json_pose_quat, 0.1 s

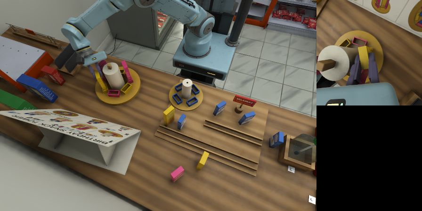R 550 -332 974, 43 46 -78, 73 -68 0, 16. Base. Camera 888 171 1604, -42 -25 -87, -40 91 -7
{"arm": {"position": [0.550, -0.332, 0.974], "rotation": [0.132, -0.865, -0.378, -0.304], "gripper": 0.016}, "base": [0.000, 0.000, 0.000]}

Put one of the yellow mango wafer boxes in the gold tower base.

{"arm": {"position": [0.550, -0.331, 0.973], "rotation": [0.132, -0.865, -0.377, -0.304], "gripper": 0.026}}
